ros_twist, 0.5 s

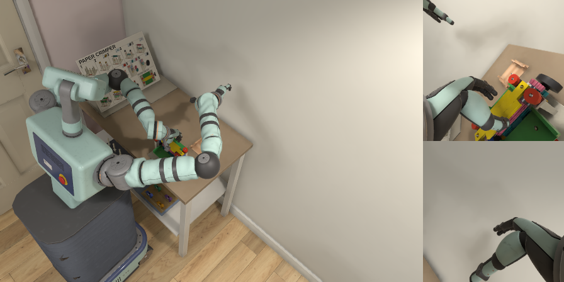R 648 -240 313, 47 7 -88, 87 13 48, 81, tips 13 -10 103, 18 89 104, 3 90 105. L 417 -164 130, 2 7 -100, -100 6 -2, 47, tips 13 -9 105, 20 -69 105, 6 -69 105. Base. Camera -280 -830 1363, 52 35 -78, 64 -76 9

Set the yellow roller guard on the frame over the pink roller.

right_twist: {linear: {x: 0.000, y: 0.000, z: 0.000}, angular: {x: 0.00, y: 0.00, z: 0.00}}
right_gripper: {position: 0.081}
right_thumb: {thumb_x: 0.000, thumb_y: 0.000, thumb_z: 0.000}
right_index: {index_x: 0.000, index_y: 0.000, index_z: 0.000}
right_middle: {middle_x: 0.000, middle_y: 0.000, middle_z: 0.000}
left_twist: {linear: {x: -0.074, y: 0.137, z: 0.078}, angular: {x: 0.00, y: 0.01, z: -0.01}}
left_gripper: {position: 0.047}
left_thumb: {thumb_x: 0.000, thumb_y: 0.000, thumb_z: 0.000}
left_index: {index_x: 0.000, index_y: 0.000, index_z: 0.000}
left_middle: {middle_x: 0.000, middle_y: 0.000, middle_z: 0.000}
cmd_vel: {linear: {x: 0.000, y: 0.000}, angular: {z: 0.000}}
